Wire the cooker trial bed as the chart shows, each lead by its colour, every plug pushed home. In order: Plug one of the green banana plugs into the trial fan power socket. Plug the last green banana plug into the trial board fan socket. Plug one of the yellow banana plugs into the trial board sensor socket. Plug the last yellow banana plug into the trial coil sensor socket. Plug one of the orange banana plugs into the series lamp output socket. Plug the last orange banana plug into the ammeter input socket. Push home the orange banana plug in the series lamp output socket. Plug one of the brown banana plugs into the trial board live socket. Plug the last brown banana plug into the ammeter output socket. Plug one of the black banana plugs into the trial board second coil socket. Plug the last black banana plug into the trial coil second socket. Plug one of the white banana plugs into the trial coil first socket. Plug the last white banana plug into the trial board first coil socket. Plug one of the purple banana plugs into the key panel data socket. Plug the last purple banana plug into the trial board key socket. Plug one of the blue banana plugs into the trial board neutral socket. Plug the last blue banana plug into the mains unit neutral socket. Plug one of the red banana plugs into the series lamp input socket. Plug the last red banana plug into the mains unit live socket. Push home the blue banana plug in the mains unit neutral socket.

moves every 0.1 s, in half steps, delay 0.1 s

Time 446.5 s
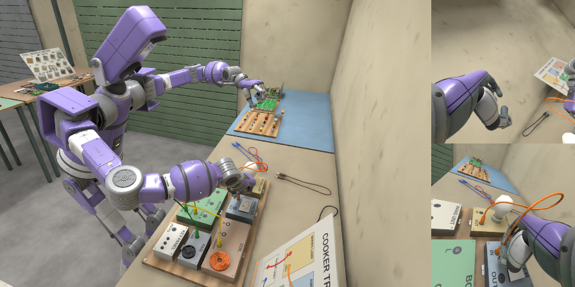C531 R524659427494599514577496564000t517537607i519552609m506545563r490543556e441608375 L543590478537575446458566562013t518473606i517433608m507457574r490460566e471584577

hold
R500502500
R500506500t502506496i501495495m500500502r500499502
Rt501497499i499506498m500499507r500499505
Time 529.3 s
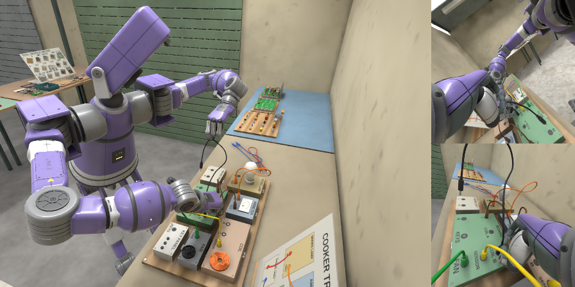C531 R492659405488596526586497551000t516537607i519552609m507545563r490543555e416598342 L497609442485595472543532584000t517460607i519448608m507455564r490457557e491583542

R500504502t501497499i499506498m500499506r500499505 L492490485506496501500
Rt501491500i498514499m500499510r500496507 L486486478510496501500
R500498500t501489502i498515501r500498508 L483482474512496501500
R507488489i499510501m499500505 L480478467516494502500
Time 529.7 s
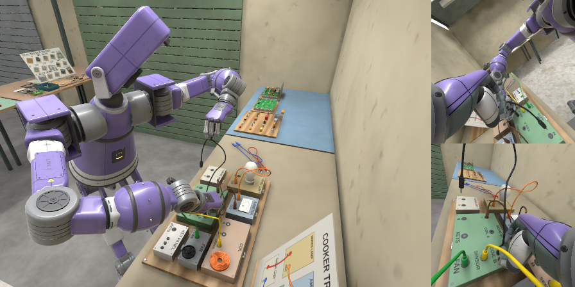C531 R492659405488596526586497551009t517530607i518564608m507543572r490539563e416598342 L495606438485596478541527587000t517460607i519448608m507455564r490457557e496583538

R515476478t500497500m499500502 L476474461518492500500
R515466476 L475472455520490500500
R510458481m500500501r500500501e498476496 L473470453522490500500
R508446487i500499500e500468496 L475472457520490500500
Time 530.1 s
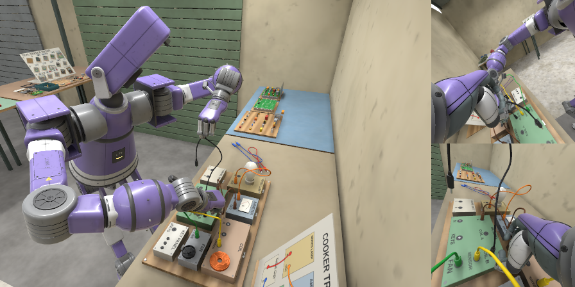C531 R495654401488596526586497551014t517527607i517568608m506543574r490540565e416597342 L490601431486598490536515592000t517460607i519448608m507455564r490457557e505583529

R505436489500502500500e497464494 L478476463518492502500e544482431
R504422484502508500500e489458491 L479480469514494502500
R500416478504514502500e485452490 L483482474512494499500
R486414482506522505500 L488488481510496501500
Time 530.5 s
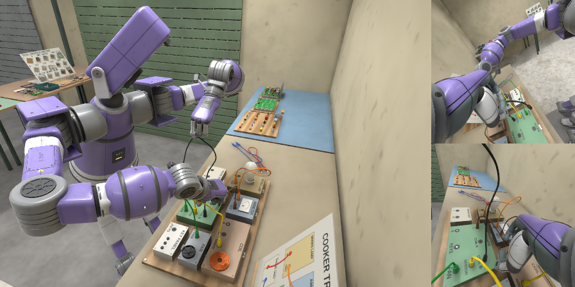C531 R496639398489595528588497547013t517527607i518567608m506543574r490540566e415589340 L485596424486599502531503595000t517460607i519448608m507455564r490457557e515579513

R468420494506528505500 L492492485506498501500
R448440512506528505500 L495494493502498500500
R435464527506526505500
R432480531506524505500e451458488 L500500500500500500500
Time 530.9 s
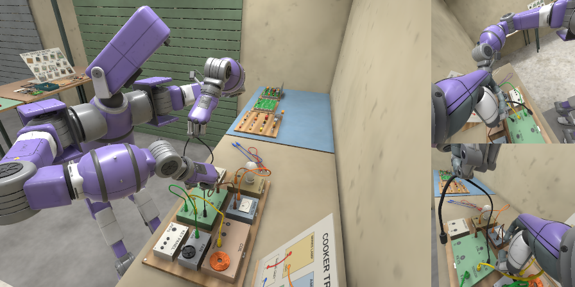C531 R488624398492594533596498529013t517527607i518567608m506543574r490540566e406577337 L484594421486599506529499596000t517460607i519448608m507455564r490457557e518577506

R441490527504518504500e460466494
R451496523504514504500e472480497
R462498518504510504500e478486498
R481498510e490494499
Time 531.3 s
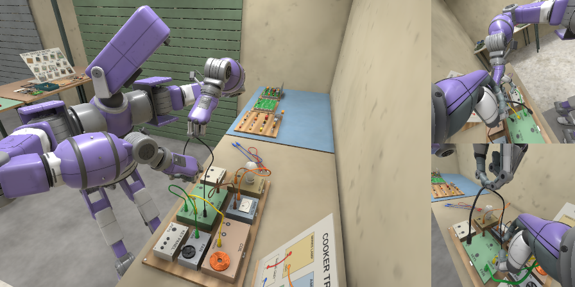C531 R476622404494593537599500516013t517527607i518567608m506543574r490540566e397570335 L484594421486599506529499596000t517460607i519448608m507455564r490457557e518577506

R494498503e496496500
R500500500500500500500
hold
hold
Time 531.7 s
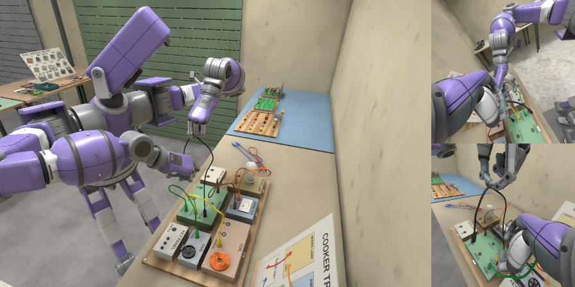C531 R474621405495593537599500515013t517527607i518567608m506543574r490540566e395569335 L484594421486599506529499596000t517460607i519448608m507455564r490457557e518577506

R501504522503500506500
R501508542509500513500
R500508550509500513500
R498506552507498511500
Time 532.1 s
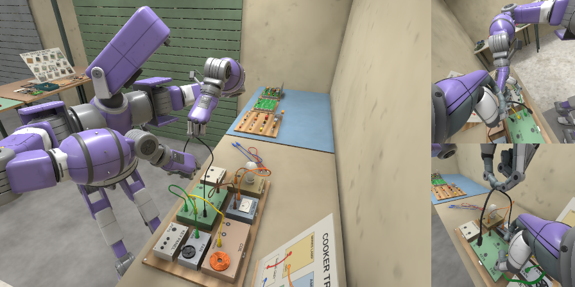C531 R474622411489591541599505515013t517527607i518567608m506543574r490540566e399569336 L484594421486599506529499596000t517460607i519448608m507455564r490457557e518577506

R496502550505498509500
R495500546
R494498540
R494498532
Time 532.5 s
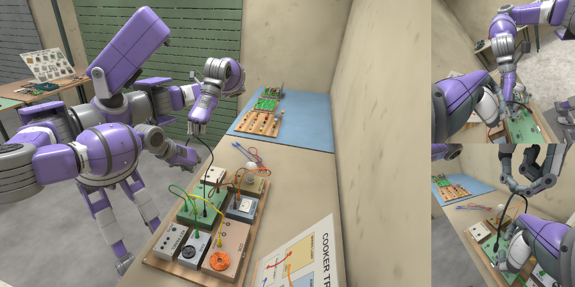C531 R473622422484589543598510516013t517527607i518567608m506543574r490540566e409567340 L484594421486599506529499596000t517460607i519448608m507455564r490457557e518577506

R496498520
hold
hold
hold
hold
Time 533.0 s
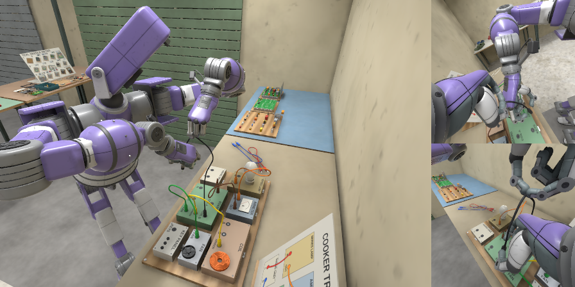C531 R472622425485589543598510516013t517527607i518567608m506543574r490540566e410567341 L484594421486599506529499596000t517460607i519448608m507455564r490457557e518577506

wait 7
R502500498t500505500i500495500
R502500496
Ri501495500
Ri501494500
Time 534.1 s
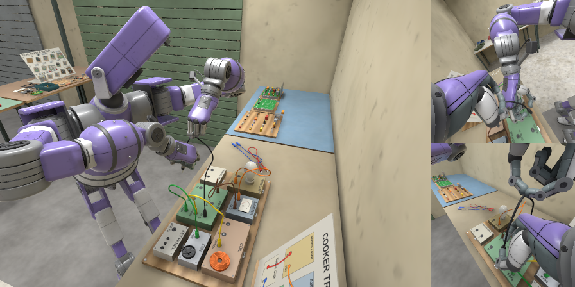C531 R473622424485589543598510516007t517531607i518563608m506543574r490540566e410567341 L484594421486599506529499596000t517460607i519448608m507455564r490457557e518577506

Rt501501500
Rt500502500i500494500
Rt500503500i500494500
Rt500504500i501494500
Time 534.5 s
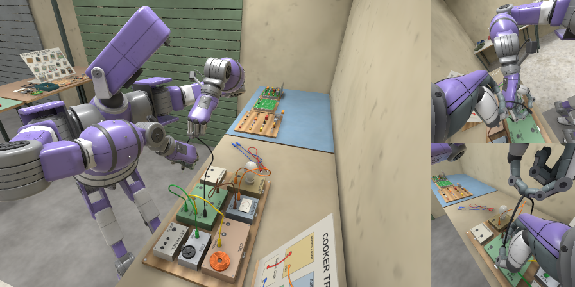C531 R473622424485589543598510516002t517533607i518557609m506543574r490540566e410567341 L484594421486599506529499596000t517460607i519448608m507455564r490457557e518577506

Ri501495499
Rt500503499
Rt500501498i500496498
Rt501505496i501493495m500500497r500501498
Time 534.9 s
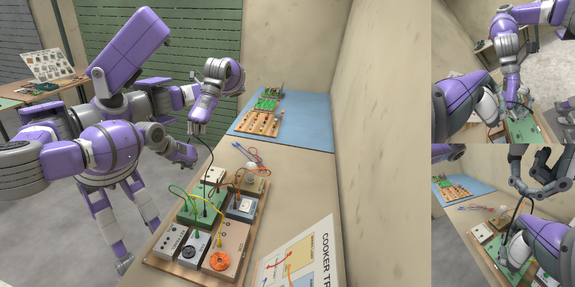C531 R473622424485589543598510516000t517536607i519553609m506543574r490540566e410567341 L484594421486599506529499596000t517460607i519448608m507455564r490457557e518577506

Rt501509495i502490493r500500497
Rt501511495i502490493m500500497r500500497
Rm500500497r500500497 Lr500501500
Rm500500497r500500497 Lt500499498i500500498m500500502r500501502
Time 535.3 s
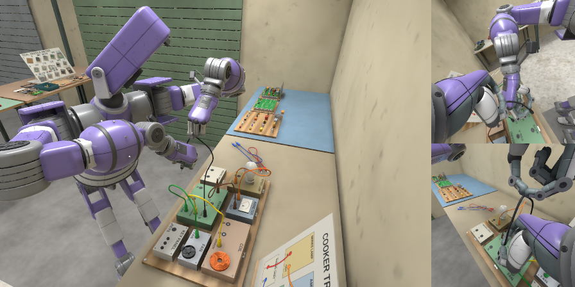C531 R473622424485589543598510516000t518535606i520552608m506543570r490540563e410567341 L484594421486599506529499596000t517460607i519448608m507455564r490457557e518577506

Ri501489493m500500497r500500497 Lt500507499i499492499m499500504r500502506
Rm500500497r500500497 Lt500512500i498486500m499501509r500502508
Lt500512502i498487501r500502507
Ri501489493m500500497r500501497 Li499492500
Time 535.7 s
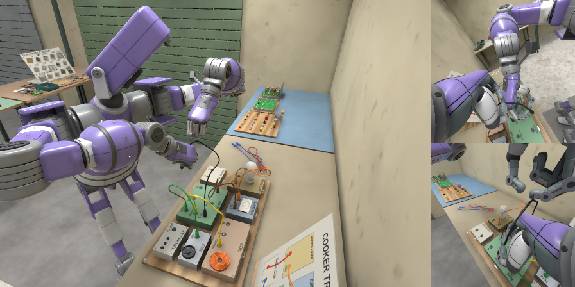C531 R473622424485589543598510516000t518535606i520552609m506544567r490540559e410567341 L484594421486599506529499596009t517470607i518436608m506457572r490460564e518577506

Lt500503500m500500502
Rm500500497 Lt500501499m500500502
Rt501511494m500501498r500501499 L502496500
L504476500
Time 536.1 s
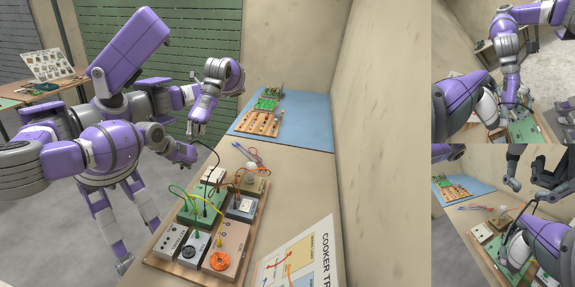C531 R473622424485589543598510516000t517535607i519552609m506544564r490541557e410567341 L484594421486599506529499596014t517473607i517433608m506457574r490460566e518577506

R502498496 L510458499500498500500
R514492481r500501499 L524456499492492497500
R528484463498500498500e490498497 L542464503485488494500
R542476446496498498500e489500495 L562480507479482494500
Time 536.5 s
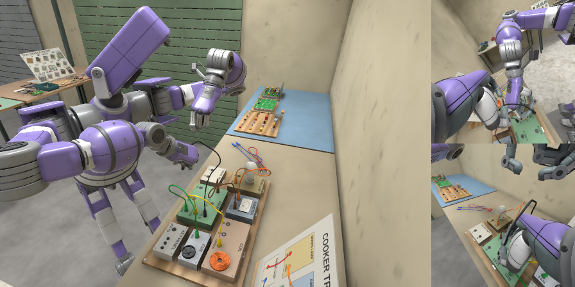C531 R475621422485589543598509516000t517535607i519552609m506544563r490543556e409567340 L488586421487599501525502597014t517473607i517433608m506457574r490460566e518575505

R552472435496496498500e489504493 L575494511475480493500
R558474428496496496500e496510496 L585510512473478493500
R563474423496496496500 L589520512473478493500
R569482421494496495500 L593530515475480493500
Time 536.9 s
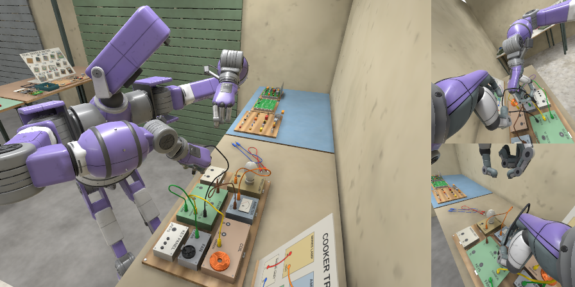C531 R488615405486591540598507518000t517535607i519552609m506545563r490543556e408569339 L507586422494597478509522597014t517473607i517433608m506457574r490460566e511580521

R573490426493494493500 L591536514477482493500
R572504434491492491500e535520514 L591540516479482494500e479506530
R567516443491492491500e534520516 L585540516481484494500e484504520
R553530458489492491500e531524514 L573536514483486494500
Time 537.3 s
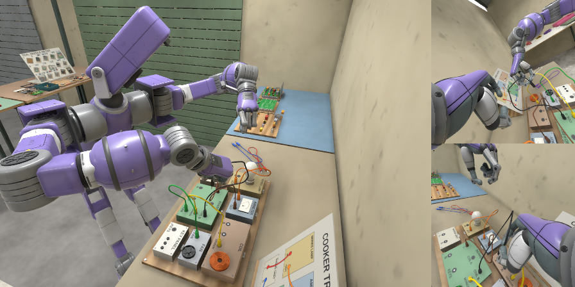C531 R502615391488593535597504523000t517535607i519552609m506545563r490543556e413573341 L525593424501593464499536593014t517473607i517433608m506457574r490460566e505583529

R535540476491494491500e519522508 L561530513487488494500
R517548488495496493500 L549526512490492497500
R505552494 L537520508492494497500
R500554500 L520510502
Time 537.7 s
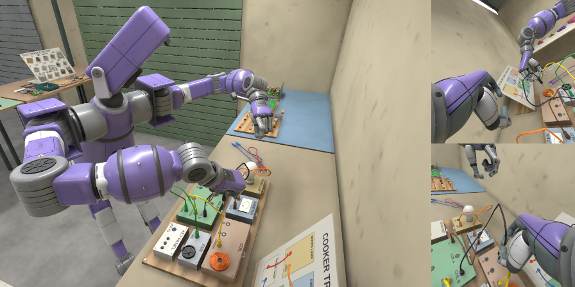C531 R508624386491595530596500527000t517535607i519552609m506545563r490543556e418578343 L538600427506590456493545589014t517473607i517433608m506457574r490460566e502583533

R500554502 L506502501498498500500
R500556500
R500554500
R500552500e498520500
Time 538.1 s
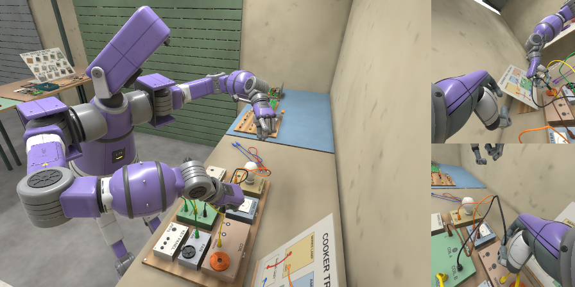C531 R508636386491595530596500527000t517535607i519552609m506545563r490543556e418585343 L540600427507589455492546588014t517473607i517433608m506457574r490460566e501583533

R500554500
R500552500
R500554500
R500548500
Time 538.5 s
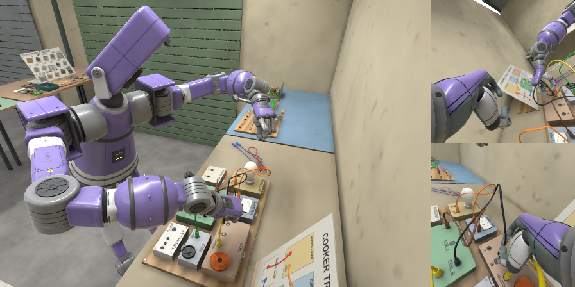C531 R508649386491595530596500527000t517535607i519552609m506545563r490543556e419592343 L540600427507589455492546589014t517473607i517433608m506457574r490460566e501584533

R500538500
R500522500
hold
hold
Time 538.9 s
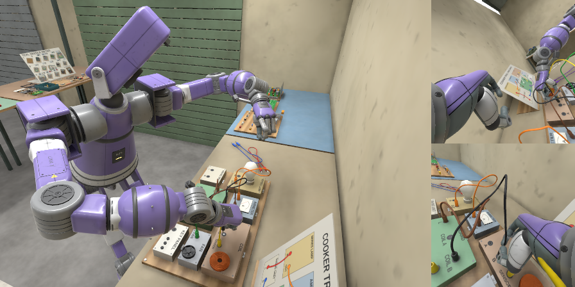C531 R508654386491595530596500527000t517535607i519552609m506545563r490543556e419596344 L539600427507589455492546589014t517473607i517433608m506457574r490460566e501584533

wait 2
R500500500498500496500
R498500500499500490500
R498502500499500488500
R500502500499500490500
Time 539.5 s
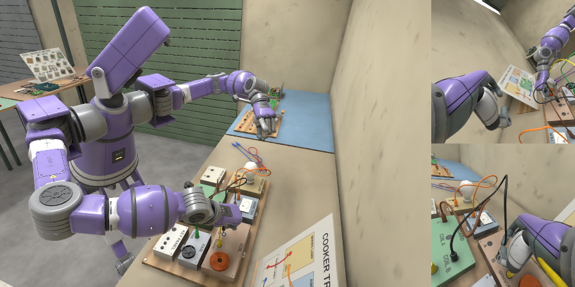C531 R508654386495596529596497527000t517535607i519552609m506545563r490543556e418596343 L540600427507589455492546589014t517473607i517433608m506457574r490460566e501584533

R500504500
R500506500
R500506500
R500506500
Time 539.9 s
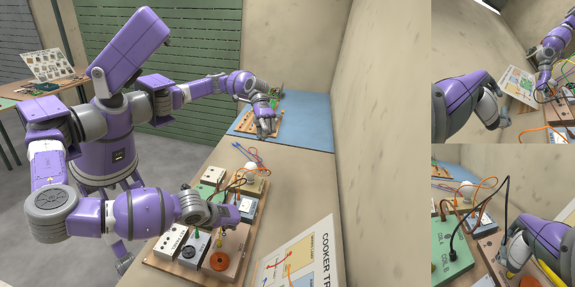C531 R508655386499596529596493527000t517535607i519552609m506545563r490543556e416597342 L539600427507589455492546589014t517473607i517433608m506457574r490460566e501584533

R500506500
R500506500
R500504500
hold
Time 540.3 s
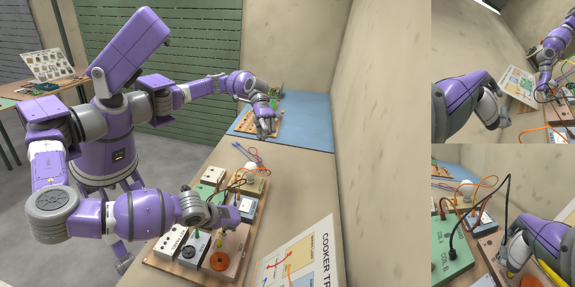C531 R508656386499596529596493527000t517535607i519552609m506545563r490543556e416598343 L539600427507589455492546589014t517473607i517433608m506457574r490460566e501584533

R500502500
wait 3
R500508500e500496500
R500516500
R498520500
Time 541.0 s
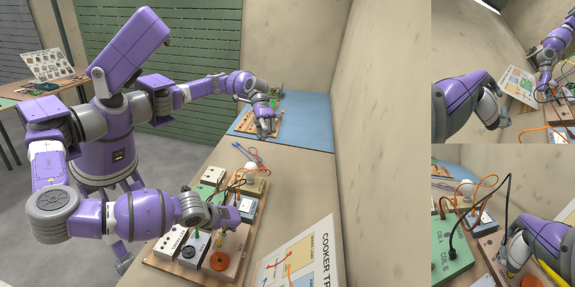C531 R508657386499596529596493527000t517535607i519552609m506545563r490543555e417597343 L539600427507589455492546589014t517473607i517433608m506457574r490460566e501584533

R496524502
R496526502
R494530501
R494530501
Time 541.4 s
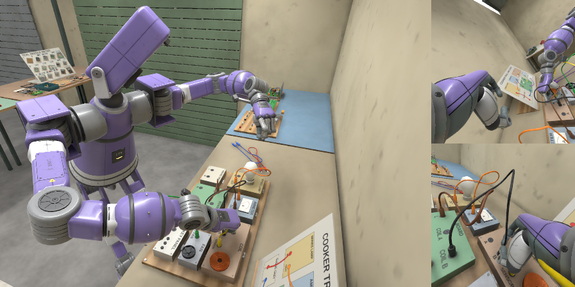C531 R508660386500596529596492527000t517535606i519553608m506545563r490543555e417599343 L539600427507589455492546589014t517473607i517433608m506457574r490460566e501583533

R492536501
R492536501500500502500
hold
hold
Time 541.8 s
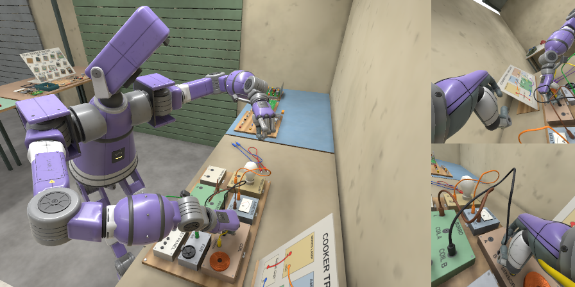C531 R508660386501596529596491526000t517536604i519554607m506545563r490543555e416600343 L539600427507589455492546588014t517473607i517433608m506457574r490460566e501583533

R492532501
R494522501
R498510502
R500500500
R500494500
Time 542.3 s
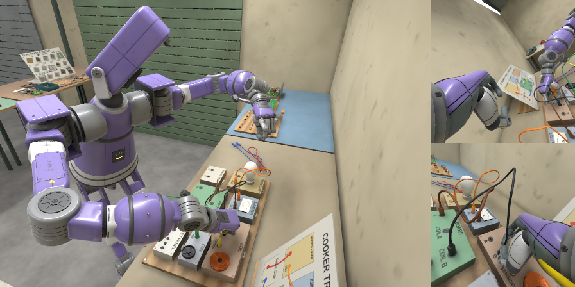C531 R508660386500596528596492527000t517536605i519553608m506545563r490543555e417599343 L539600427507589455492546589014t517473607i517433608m506457574r490460566e501584533

R500494500
hold
hold
R500500500 L497500492506502505500
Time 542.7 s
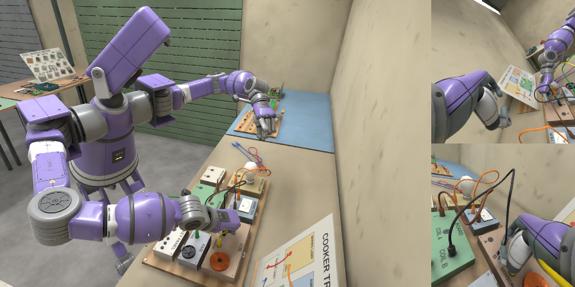C531 R508659386499596529596493527000t517536606i519553609m506545563r490543555e417599343 L540600427507589455492546589014t517473607i517433608m506457574r490460566e501584533

R500504500t501506497i501494495m500500502r500499502 L494502483511506509500
Rt500498500i499506497m500499507r500499505 L493504477515508514500
R500500498t500492500i498513498m500498508r500499507 L493504475518508516500
R503484490t500490501i498515499m500500506r500500507 L491504471520510518500
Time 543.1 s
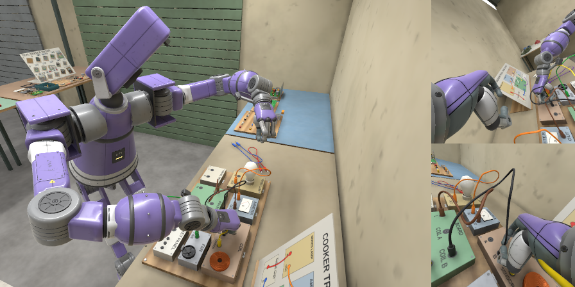C531 R508660386500596529596492527000t517536606i519555607m506544567r490542559e417600343 L538601423498593462493537592014t517473607i517433608m506457574r490460566e506584528

R506468481t500490501i498510501m500500502r500499505 L490504467522512521500
R506454481t500496500m500500502r500499504e502474496 L488506466522512521500
R505442489t501500500i500500501m500500503e499462494 L488508464524512521500
R505428493t500501500i500499500 L490506467522510519500e532490433
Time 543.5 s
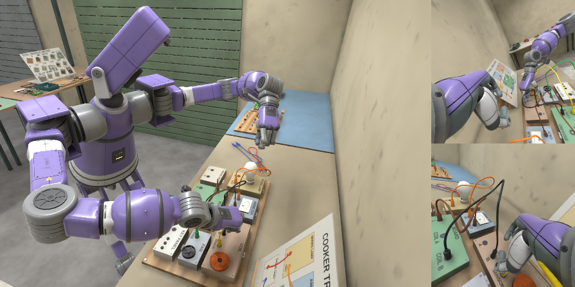C531 R509650382500596529596492527015t517526606i517568608m506543573r490541566e416594342 L534602416479596481498519598014t517473607i517433608m506457574r490460566e516584512

R505416493t500501500 L489506469522510519500e525488438
R508406485 L489504473518510516500
R509406477 L491506477517508514500
R510404467500502500500 L494504481513506512500
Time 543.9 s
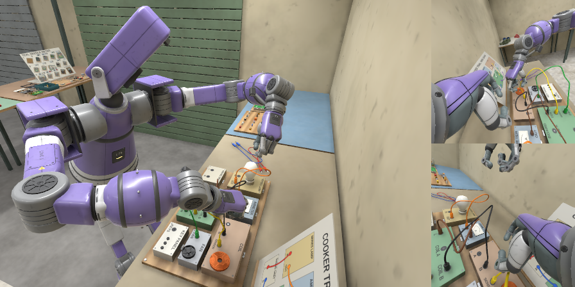C531 R511633380500596529596492527014t517527606i517567608m506543574r490541566e416587341 L532603411468595495503506600014t517473607i517433608m506457574r490460566e520582502

R505408458498506502500 L496504485509506509500
R493432441496516504500e483450494 L497502492
R478458425493526505500 L500500498502500500500
R467474416491534507500
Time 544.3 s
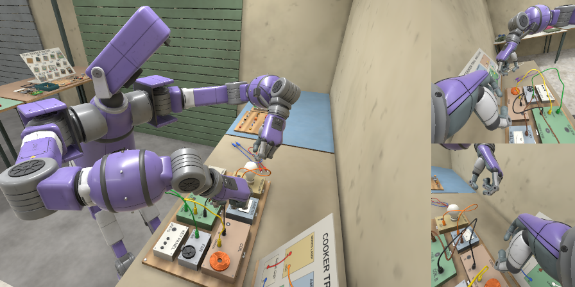C531 R510616369500596527598495518014t517527606i517567608m506543574r490541566e415578341 L531604409463593502506500600014t517473607i517433608m506457574r490460566e522582495

R461490415489534507500
R458498409489534507500
R454506406491534507500e451484484
R452514406491534507500e451482488
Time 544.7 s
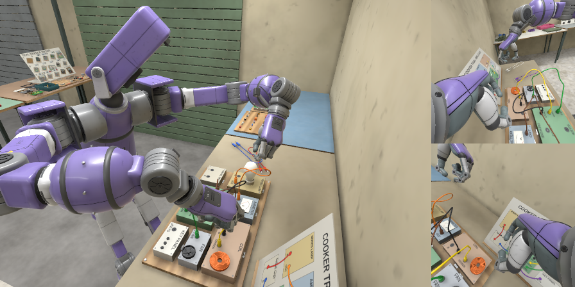C531 R500614347501598519599501490014t517527606i517567608m506543574r490541566e401571336 L531604409463593502506500600014t517473607i517433608m506457574r490460566e522582495

R452518406489532507500
R454524412491530507500
R454522412491532505500
R451534414491530507500
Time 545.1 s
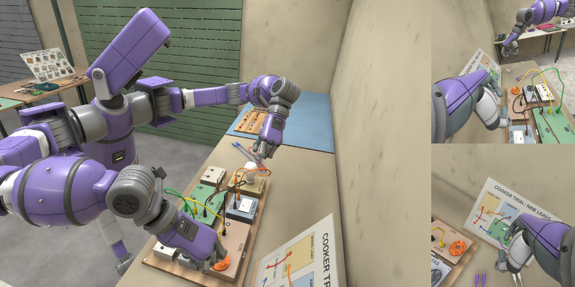C531 R491618329501599513595503469014t517527606i517567608m506543574r490541566e394570334 L531604409463593502506500600014t517473607i517433608m506457574r490460566e522583495

R451538414489530507500e468502494
R451540414489530507500
R453542416491530505500
R455550420491530505500
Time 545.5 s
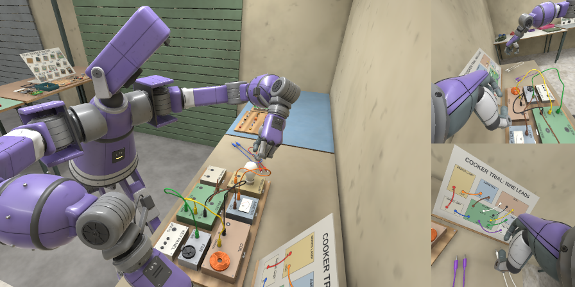C531 R479628309498600506584504446014t517527606i517567608m506543574r490541566e386573333 L531604409463593502506500600014t517473607i517433608m506457574r490460566e522582495

R453552420491532507500
R456554425491532507500e498512498
R456560425489532507500
R460560429489532505500
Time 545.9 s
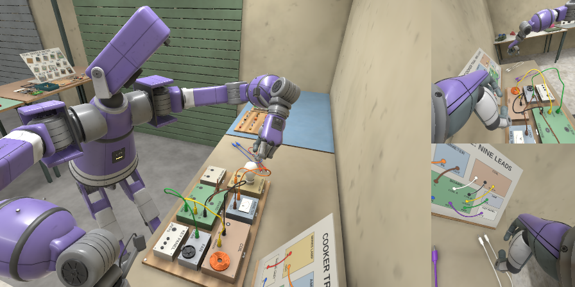C531 R469639291494600500568504427014t517527606i517567608m506543574r490541566e384576332 L531604409463593502506500600014t517473607i517433608m506457574r490460566e522582495

R460568431491534507500
R465570440489534507500
R472574448489532507500
R482574466493522505500e530532505
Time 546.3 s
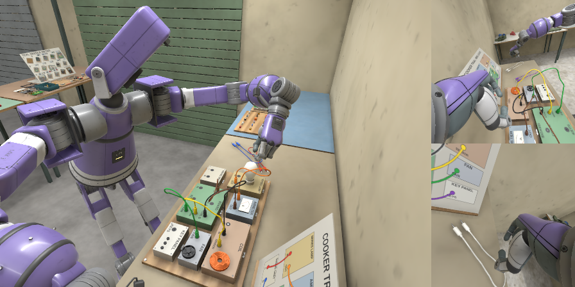C531 R461653279489599496550501414014t517527606i517567608m506543574r490541566e387582332 L531604409463593502506500600014t517473607i517433608m506457574r490460566e522582495

R492570483496512502500e526530505
R497558494e518526504
R498546500
R500522500
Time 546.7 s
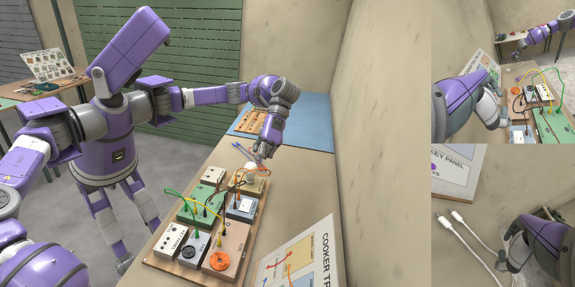C531 R459666275488599494543500410014t517527606i517567608m506543574r490541566e393589333 L531604409463593502506500600014t517473607i517433608m506457574r490460566e522582495

R502508500
hold
hold
hold
R498516502
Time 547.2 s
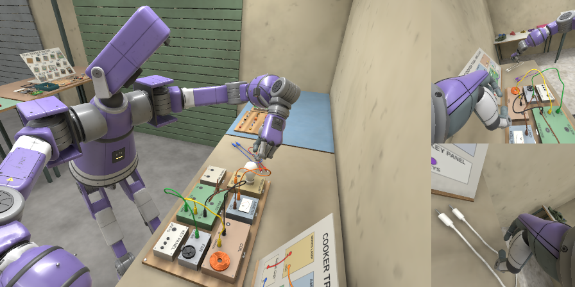C531 R459668275488599494543500410014t517527606i517567608m506543574r490541566e393590333 L531604409463593502506500600014t517473607i517433608m506457574r490460566e522582495

R498532504
R498534504
R500526502
R500522500
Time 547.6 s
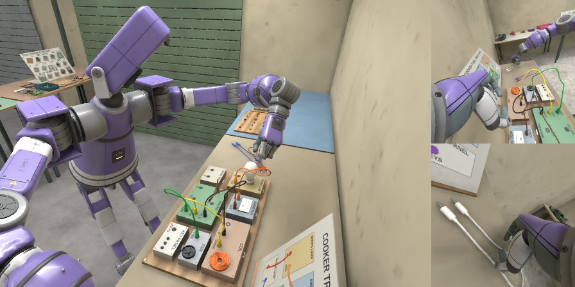C531 R459674276488599494543500410014t517527606i517567608m506543574r490541566e394593333 L531604409463593502506500600014t517473607i517433608m506457574r490460566e522582495

R500518500
R500512500
hold
hold
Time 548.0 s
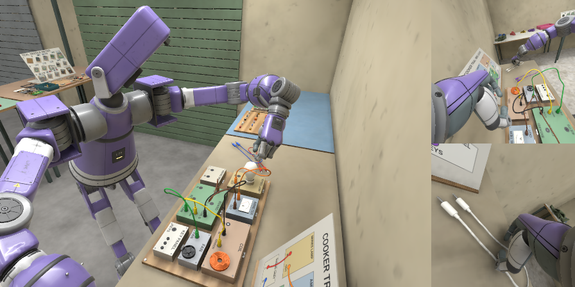C531 R459677276488599494543500410013t517527606i517567607m506543574r490541566e395595334 L531604409463593502506500600014t517473607i517433608m506457574r490460566e522582495

Rt500502500i500498501
Rt500505500i500496501
Ri500496501
Ri500495500
Rt500502500i500495500
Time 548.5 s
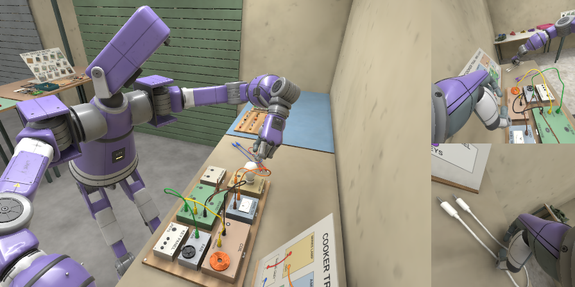C531 R459677276488599494543500410009t517530607i518564608m506543574r490541566e395595334 L531604409463593502506500600014t517473607i517433608m506457574r490460566e522582495

Rt500502500i500495500
Rt500502500i500495501
Rt500503500i500495501
Rt500503499i500495500
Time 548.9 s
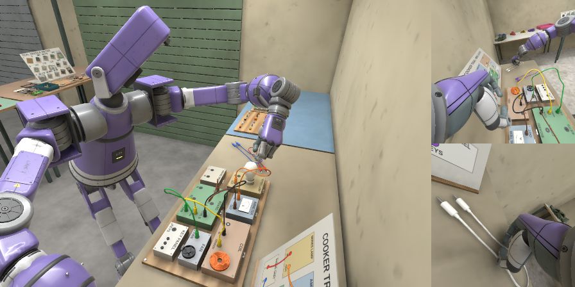C531 R459677276488599494543500410003t517533607i518559608m506543574r490541566e395595334 L531604409463593502506500600014t517473607i517433608m506457574r490460566e522582495

Rt501503500i501495500
Rt501503500i501495500
Rt500503500
Rt500503500i500497500
